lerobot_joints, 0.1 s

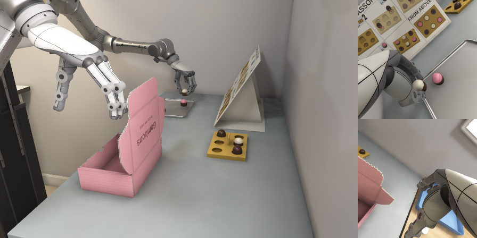R joints 16 27 -10 144 20 -115 33, 490 -276 268, 0 0 -100, 100 0 0, 104, tips 9 -10 133, 25 112 135, 7 113 135, -11 113 131. L joints -15 53 0 110 50 -49 1, 467 534 60, 3 0 -100, -98 18 -3, 22, tips 15 -29 134, 25 -68 135, 7 -68 135, -11 -44 65. Torso joints 833. Base. Camera 773 -688 431, -25 89 -38, 97 26 -2
{"right_j1.pos": 15.8, "right_j2.pos": 27.0, "right_j3.pos": -10.3, "right_j4.pos": 144.1, "right_j5.pos": 20.3, "right_j6.pos": -115.4, "right_j7.pos": 33.5, "right_grip.pos": 100, "right_thumb_x.pos": 8.8, "right_thumb_y.pos": -10.0, "right_thumb_z.pos": 133.1, "right_index_x.pos": 24.9, "right_index_y.pos": 112.3, "right_index_z.pos": 134.9, "right_middle_x.pos": 6.5, "right_middle_y.pos": 112.7, "right_middle_z.pos": 135.3, "right_ring_x.pos": -11.4, "right_ring_y.pos": 113.1, "right_ring_z.pos": 131.3, "left_j1.pos": -14.9, "left_j2.pos": 52.9, "left_j3.pos": 0.1, "left_j4.pos": 109.6, "left_j5.pos": 50.3, "left_j6.pos": -48.9, "left_j7.pos": 1.1, "left_grip.pos": 21, "left_thumb_x.pos": 15.1, "left_thumb_y.pos": -29.2, "left_thumb_z.pos": 133.8, "left_index_x.pos": 25.4, "left_index_y.pos": -67.6, "left_index_z.pos": 134.9, "left_middle_x.pos": 6.8, "left_middle_y.pos": -67.5, "left_middle_z.pos": 135.0, "left_ring_x.pos": -10.7, "left_ring_y.pos": -43.9, "left_ring_z.pos": 65.0, "t1.pos": 833.0, "forward.pos": 0.0, "left.pos": 0.0, "turn_left.pos": 0.0}

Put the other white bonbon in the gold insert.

{"right_j1.pos": 15.8, "right_j2.pos": 27.0, "right_j3.pos": -10.3, "right_j4.pos": 144.0, "right_j5.pos": 20.3, "right_j6.pos": -115.3, "right_j7.pos": 33.5, "right_grip.pos": 100, "right_thumb_x.pos": 8.8, "right_thumb_y.pos": -9.9, "right_thumb_z.pos": 133.1, "right_index_x.pos": 24.9, "right_index_y.pos": 112.2, "right_index_z.pos": 134.9, "right_middle_x.pos": 6.5, "right_middle_y.pos": 112.7, "right_middle_z.pos": 135.4, "right_ring_x.pos": -11.4, "right_ring_y.pos": 113.0, "right_ring_z.pos": 131.4, "left_j1.pos": -13.1, "left_j2.pos": 54.7, "left_j3.pos": 0.0, "left_j4.pos": 113.1, "left_j5.pos": 51.8, "left_j6.pos": -52.3, "left_j7.pos": 2.0, "left_grip.pos": 7, "left_thumb_x.pos": 15.6, "left_thumb_y.pos": -39.4, "left_thumb_z.pos": 131.2, "left_index_x.pos": 24.5, "left_index_y.pos": -62.2, "left_index_z.pos": 133.2, "left_middle_x.pos": 6.6, "left_middle_y.pos": -62.1, "left_middle_z.pos": 133.1, "left_ring_x.pos": -10.7, "left_ring_y.pos": -44.8, "left_ring_z.pos": 62.0, "t1.pos": 833.3, "forward.pos": 0.1, "left.pos": -0.2, "turn_left.pos": 0.0}
